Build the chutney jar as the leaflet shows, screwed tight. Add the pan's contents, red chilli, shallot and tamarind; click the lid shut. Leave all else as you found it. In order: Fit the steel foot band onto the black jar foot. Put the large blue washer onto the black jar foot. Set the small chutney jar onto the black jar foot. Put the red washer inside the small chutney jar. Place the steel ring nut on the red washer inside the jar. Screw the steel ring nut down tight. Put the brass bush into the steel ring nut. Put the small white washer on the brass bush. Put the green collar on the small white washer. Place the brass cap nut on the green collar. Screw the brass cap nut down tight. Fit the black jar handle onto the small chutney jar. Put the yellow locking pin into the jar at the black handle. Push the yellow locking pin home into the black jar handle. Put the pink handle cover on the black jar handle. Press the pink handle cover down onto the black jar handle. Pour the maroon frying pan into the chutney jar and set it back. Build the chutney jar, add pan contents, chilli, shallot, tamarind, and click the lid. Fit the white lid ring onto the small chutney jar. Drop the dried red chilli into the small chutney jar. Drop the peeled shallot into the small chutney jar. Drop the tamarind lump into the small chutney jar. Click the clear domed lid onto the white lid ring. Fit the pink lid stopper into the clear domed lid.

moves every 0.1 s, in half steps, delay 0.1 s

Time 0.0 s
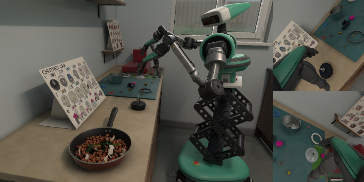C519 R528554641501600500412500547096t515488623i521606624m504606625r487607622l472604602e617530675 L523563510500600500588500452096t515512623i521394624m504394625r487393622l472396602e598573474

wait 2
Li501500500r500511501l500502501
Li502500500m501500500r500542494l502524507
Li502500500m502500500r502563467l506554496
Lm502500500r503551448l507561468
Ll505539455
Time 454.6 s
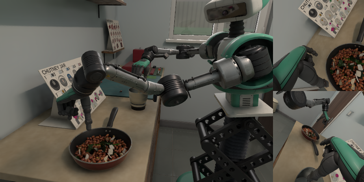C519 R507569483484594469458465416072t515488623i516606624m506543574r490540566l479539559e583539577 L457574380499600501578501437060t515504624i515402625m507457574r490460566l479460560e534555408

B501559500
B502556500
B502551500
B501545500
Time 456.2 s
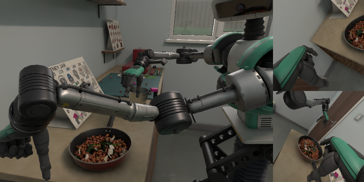C519 R498569437484594469458465416072t515488623i516606624m506543574r490540566l479539559e574539532 L448574335500600502578501437060t515504624i515402625m507457574r490460566l479460560e525555363

hold
hold
Rm500500503r500500501
Ri502500500m499501518r500496509l500500502
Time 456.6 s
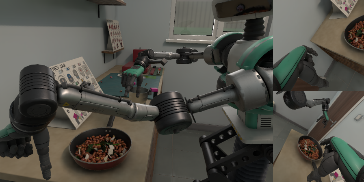C519 R498569438484594469458465416071t515488623i516606624m506543574r490540566l479539559e574539532 L448574335500600501578501437060t515504624i515402625m507457574r490460566l479460560e525555363

Ri504500500m498520540r498509538l501500523
Ri505500500m498550545r495543554l497521545
Rm499559531r497561544l491554542
Rm500536511r498553517l492559521
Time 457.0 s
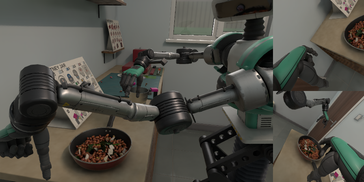C519 R498569438484594469458465416087t515488623i520606624m504575622r487562616l478547596e574539532 L448574335500600501578501437060t515504624i515402625m507457574r490460566l479460560e525555363

Rm500519500r502526501l496544498
Rm500508499r501514497l501517494
Rl501508496
Rr500505499
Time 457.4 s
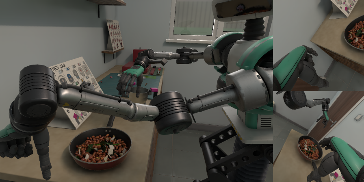C519 R498569438484594469458465416096t515488623i521606624m504605625r487604622l472600604e574539532 L448574335500600501578501437060t515504624i515402625m507457574r490460566l479460560e525555363

Lt500501500i501499500m499500504r500500501
Lt500503500i503496500m499497521r500503512l501502505
Lt500506499i505494500m498476542r498488541l501500525
Lt500506499i505494500m498445545r497461553l497477545
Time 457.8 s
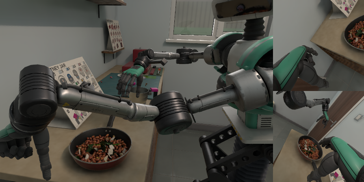C519 R498569438484594469458465416096t515488623i521606624m504606625r487607622l472604603e574539532 L448574335500600501578501437064t515507624i517399625m506457588r490462574l480462563e525555363

Lt500505499m499447528r497435540l490444539
Lm500461508r499452517l492442519
Lm500483500r501476501l496458497
Lr500488498l500483493
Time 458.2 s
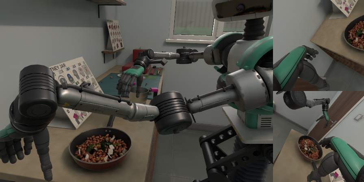C519 R498569438484594469458465416096t515488623i521606624m504606625r487607622l472604603e574539532 L448574335500600501578501437096t515512623i521396625m504399625r487403624l471407608e525555363

Lr500491498l501493496
Li500498499
hold
R500502498t500509502i500491502m500496500r500496500l500497502 L502500502500502500500t500492502i500503501m500504500r500503500l500505502
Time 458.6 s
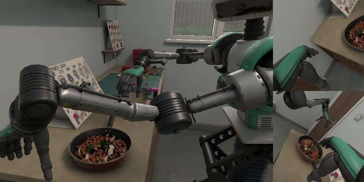C519 R498569438484594469458465416096t515488623i521606624m504606625r487607622l472604603e574539532 L448574335500600501578501437096t515512623i521397625m504394625r487393622l473398604e525555363

R496512494t500515502i500485502m500490500r500490500l500493504 L507504509502508502500t500486501i500508500m500509500r500509500l500510505
R489524489t500516501i500484501m500488500r500488500l500491505 L512510519506516502500t500485501i500509500m500512500r500512500l500511505
R480540482t500511500i500488500m500488500r500488500l500491504 L518514527508524501500t500489500i500509499m500512500r500511500l500512502
R474550476t500509500i500489500m500488500r500488500l500489503 L523518534510532503500t500490500i500509499m500512500r500511500l500512501
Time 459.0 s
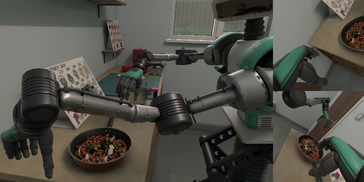C519 R497573436484594469458465416074t515503625i521590625m504595625r487596622l472595607e573541531 L449575338499600504572504431077t515498624i521407626m504404625r487404622l473409609e526556364

R474556472t500512500i500488500m500488500r500488500l500488502 L528524544512542505500t500488500i500511500m500512500r500512500l500511500
R476556474t500512500i500488500m500488500r500488500l500489500 L526522542515542507500t500488500i500512500m500512500r500512500l500510500e511524491
R482540481498500502500t500510500i500488500m500488500r500488500 L516514527511530507500t500490500i500512500m500512500r500512500l500505500e526548444
R489522489t500509500i500495500m500488500r500488500l500493499 L518516523508522501500t500491500i500512500m500512500r500512500l500504500e539560413
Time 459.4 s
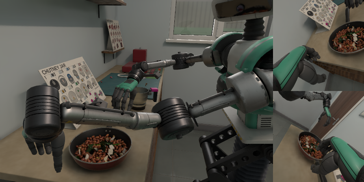C519 R491585431485594469458465416046t515516625i521575625m504580625r487581622l473579610e568546526 L454579346496599513550513415050t515485625i521420625m504420626r488418622l473425610e527559364

R493514493t500508500i500495500m500490500r500490500l500496500 L522520524508520497500t500495500i500504500m500507500r500508500l500500499e531540435
R493514493500500500500t500505499i500495499m500499500l500493500 L518518523508518497500t501495499i500503499m500502499r500507500l500503500e516518473
R492516495t500500499i500499500m500499500r500499500l500499500 L512510521508516501500t500499500i500503500m500503500r500503500e507508489
R491518493t500503499i500498500m500499500r500499500l500497500 L514514525508522501500t500499500i500501500m500501500r500503500e507510489
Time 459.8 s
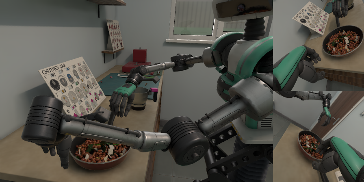C519 R489588429484594469458465416030t515525624i521568625m504571625r487569622l473573609e566548523 L458582351498598518537517409034t515477624i521428625m504428625r488429622l473427609e533568352

R491518491t501514497i500494499m500494499 L523520536512534503500t500492499i500504500m500503500l500501500e509510485
R493516493t500499501i500499500m500499500l500499500 L532528548516544505500t500497500i500502500e514512479
R496506496t500501500i500499500m500499500l500499500 L534528551516548505500t501494499i500504500m500502500e514508473
Rt499493502i500504501 L532528548514544505500t500502500i500500501e510504473
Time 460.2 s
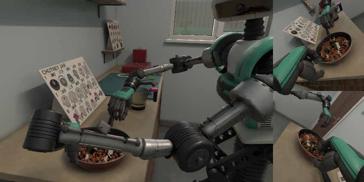C519 R488592427484594469458465416022t516529624i521565625m504568625r487569622l472571609e564550521 L463587360501596526512526404026t515473624i521432625m504431625r488431622l473429609e535570349

L525522538512534503500e505500482
L516516529510526503500i500499500e501496488
L514512519508520501500e499496492
L509508513506514502500e500498494
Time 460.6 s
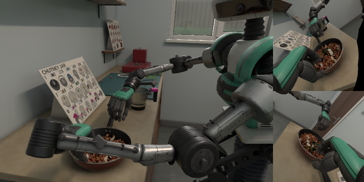C519 R488592427484594468458465416028t515525625i521568626m504568625r487569622l472571609e564550521 L468591368505594533487534407027t515474624i521432626m504432625r488431622l473429609e537570345

L505502508
hold
hold
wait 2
Le504494474
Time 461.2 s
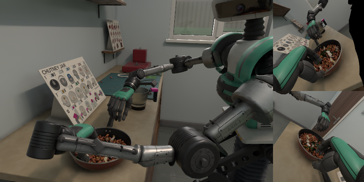C519 R488592427484594468458465416028t515525625i521568626m504568625r487569622l472571609e564550521 L469592370506594535483535408028t515474624i521432625m504432625r488431622l473429609e537570344

Le508488453
Le508484449
L500500498e506480453
L500500498e506476455
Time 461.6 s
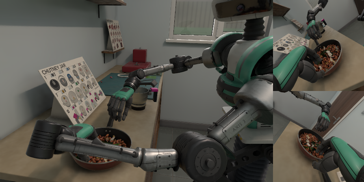C519 R488592427484594468458465416028t515525625i521568626m504568625r487569622l472571609e564550521 L469592370506594534483535408028t515474624i521432625m504432625r488431622l473429609e538568337

L500500498e505474457
L500500498e505472459
Le503470464
Le503468468
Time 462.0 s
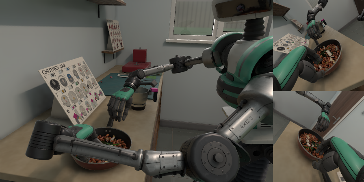C519 R488592427484594468458465416028t515525625i521568626m504568625r487569622l472571609e564550521 L468592370507594535483535408028t515474624i521432625m504432625r488431622l473429609e539563328

L500498498e502466472
Le502464474
Le500464476
L500500498e498462480
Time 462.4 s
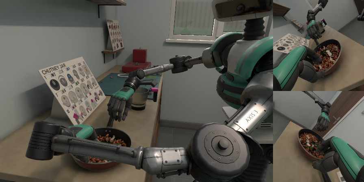C519 R488592427484594468458465416028t515525625i521568626m504568625r487569622l472571609e564550521 L468592370507594535483535408028t515474624i521432625m504432625r488431622l473429609e539555322

Le499464484
L500498498
hold
hold
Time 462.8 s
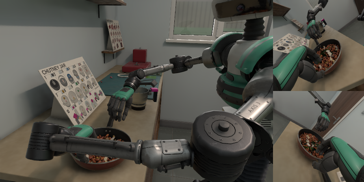C519 R488592427484594468458465416028t515525625i521568626m504568625r487569622l472571609e564550521 L468592370507593535483536408028t515474624i521432625m504432625r488431622l473429609e538549319

R495510486 L500518494498500500500
R490522475 L497534490
R488530471 L498540494
R488528475 L498534504
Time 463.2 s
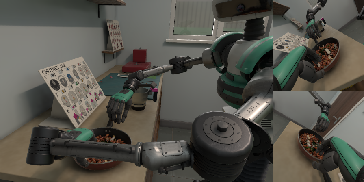C519 R487594425484594468458465416028t515525625i521568626m504568625r487569622l472571609e563551519 L468595369507594534483535408028t515474624i521432625m504432625r488431622l473429609e538550320

R493528483 L503532510500500502500e500506504
R495528488 L503530512
R495528490e493508489 L502516506
R497526492e495506490
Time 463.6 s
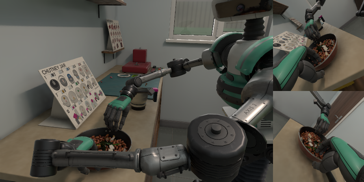C519 R485600420484594468458465416028t515525625i521568626m504568625r487569622l472571609e561555515 L468602370506594535483535408028t515474624i521432625m504432625r488431622l473429609e538552321

R498514496 L500500500
hold
hold
hold
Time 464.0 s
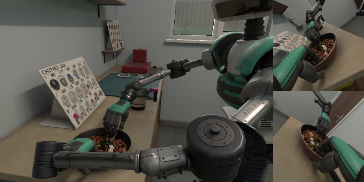C519 R484604419484594468458465416028t515525625i521568626m504568625r487569622l472571609e560555513 L468603370506594535483535408028t515474624i521432625m504432625r488431622l473429609e538552321

Rt500505500i500496500m500498501r500497500l500497500 Lt500499501i500503500m500503500r500503500l500503500
Rt500507500i500494500m500495501r500495500l500495500 Lt500497501i500505500m500505500r500505500l500505500
Rt500507500i500494500m500495500r500495500l500495500 Lt500496500i500505500m500505500r500506500l500505500
Rt500506499i500494499m500494499r500495500l500495500 Lt500494500i500506500m500505500r500506500l500505500
Rt500506500i500494500m500494500r500495500l500495500 Lt500495500i500506500m500505500r500506500l500505500
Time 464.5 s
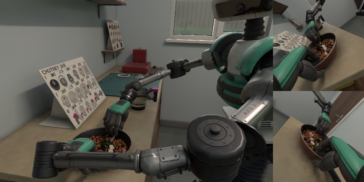C519 R484604419484594468458465416017t515531625i521563626m504564626r487565622l472566609e560555513 L468603370506594535483535408021t515472625i521436626m504436625r488436622l472433609e538552321

Rt500505500i500494500m500495500r500495500l500494500 Lt500496500i500506500m500505500r500506500l500505500
Rt500504500i500495500m500495500r500495500l500494500 Lt500495500i500506500m500505500r500506500l500505500
Rt500505500i500494500m500494500r500495500 Lt500495500i500506500m500505500r500500499
Rt500505500i500494500m500494500r500499500l501500500 Lt500495500i500506500m500505500l500500499
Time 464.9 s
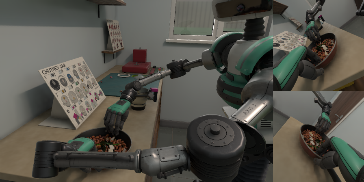C519 R484604419484594468458465416005t515537625i521556626m504558626r487559622l472561610e560555513 L468603371506594535483535408009t515467625i521443626m504442625r487442623l472439609e538552321

R500502500t500505500i500499500m500494500 Lt500495500i500503500m500505500r500499499l500499500
Rt501513495i500492497m500497498r500497499l500498499 Lt500495500i500501499m500500499
Rt503526487i499484492m500493495r501495498l500498499 Li500502499m500502499
Rt505536479i498480489m501490493r501494498l500498499 Lt501487495i499512496m500506497r500501500l500502500
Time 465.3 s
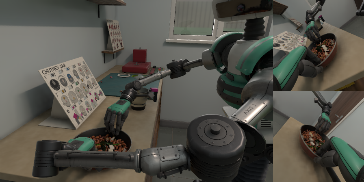C519 R484603419484593468458464416000t515540625i521553626m504554627r487558622l473560609e560555513 L468603371506594535483535408001t515461625i521446626m504445626r487441621l472439609e538552321

Rl500499500 Lt503475487i498520492m501511495r501503499
Rt505536480i497478489m501489495 Lt505466480i498525488m501513493r501505498l501503499
Lm501512494l501503499
Rl500498500 Li495523489r500502499
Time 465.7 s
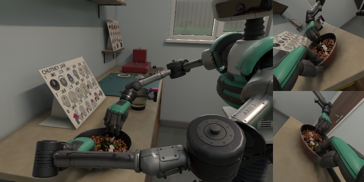C519 R484604419484593468459464416000t516542624i522553626m505554625r488557622l473559609e560556513 L468603371506594535483535408000t516459624i524448626m504446625r488443621l473440609e538552321

hold
hold
R500490502500500498500 L498490498
R500480502 L500478498
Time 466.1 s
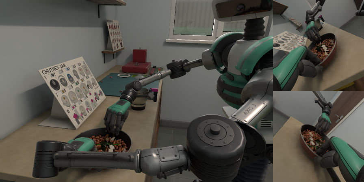C519 R484604419484594469459465416000t516541624i521553626m505553625r488557622l473558609e560555513 L469603371506594535482535408000t515459624i521447626m504446625r488443621l473440609e538552321

R498460502 L500460498500496500500
R498442502500498500500 L502444498500494500500
R497424508500496500500 L502428504500494500500
R493420517500494500500 L501424512500494500500
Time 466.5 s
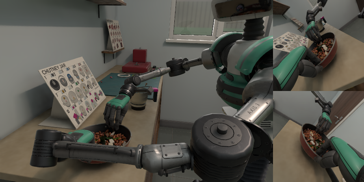C519 R484596419485594468460465415000t516542624i521554626m505553626r488556622l473557609e559553514 L469595371506594535485535408000t515458624i521447626m504446626r488443621l473442609e539550319

R487426535500494502500 L496430530500494502500
R482438552500494502500e505474518 L492440547500494502500e492480501
R479450566500496500500e508478519 L489450561500494500500e485484511
R478456570498496500500e507484517 L485456567500494500500e480488520
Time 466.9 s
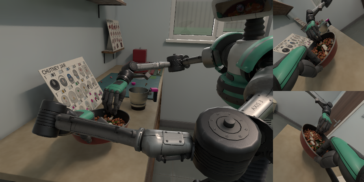C519 R481582427486594468463465414000t516542624i521554626m505553626r488556622l473557609e559548517 L467582378505594535488535407000t515459624i521447626m504446626r488443621l473442609e539546317

R478460572500496500500 L486460569500494502500
R478458572500496500500 L485460567
R478458572500496502500 L487460567500496502500
R478460572500496502500 L486460569500494502500
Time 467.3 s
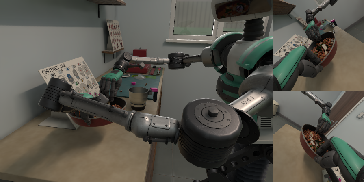C519 R476575442488593467466465413000t516542624i521554626m505553626r488556622l473557609e561545520 L464574392504594535491535407000t515458624i521447626m504446626r488443621l473442609e534544322

R478460572500494500500 L486462569500494502500
R480462570 L487462567500494502500
R479464564502496500500 L487464563500494502500e481482532
R483466558502496500500 L489466557500494502500e483480532
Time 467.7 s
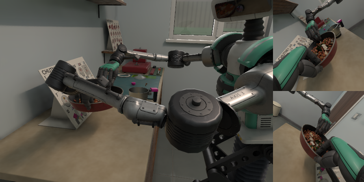C519 R471567457489593466469464412000t516542624i521554626m505553626r488556622l473557609e560543520 L461567407502594535494535406000t515459624i521447626m504446626r488443621l473442609e529543330

R488474545 L491472543e486486527
R492480531 L494480531e491490519
R497490514 L497490514500498500500
R498492504500500502500 L500492504
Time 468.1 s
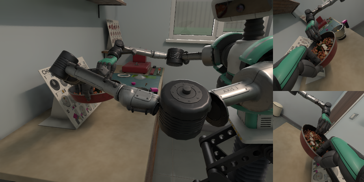C519 R468563466490594466471465411000t516542624i521554626m505553626r488556622l473557609e558539518 L459563415502594535496535406000t515459624i521447626m504446626r488443621l473442609e526539336

hold
hold
Rt504535481i498477489l500499500
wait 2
R504494500
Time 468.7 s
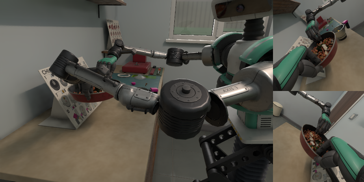C519 R468563466489593466471464411000t516541624i521553626m505553626r488556622l473556609e558539518 L459563415502594535497535406000t515459624i521447626m504446626r488443620l473442609e526539336

hold
Rm499489494l500499500 Lt507467482i498524488r500501500
hold
hold
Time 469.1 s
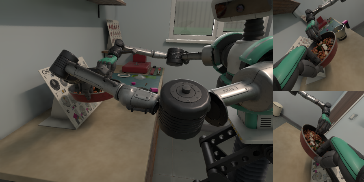C519 R468563466489593466471464411000t516541624i521554626m503553626r488556622l473556609e558539519 L459563415502594535497535406000t515459624i521448626m504446626r488443621l473442609e526539336

B500498500
B500490500
B500478500
B500467500
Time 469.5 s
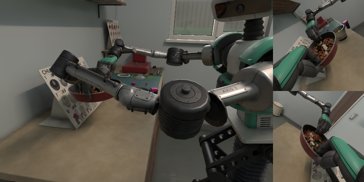C519 R468563467489594467471465411000t515541624i521553626m502553625r488555622l473555609e558539520 L459563417502593536497536407000t516459624i522448626m504446626r488443621l473442609e526539338

B500458500
B501449500
L502496502 B501443500
B500440500
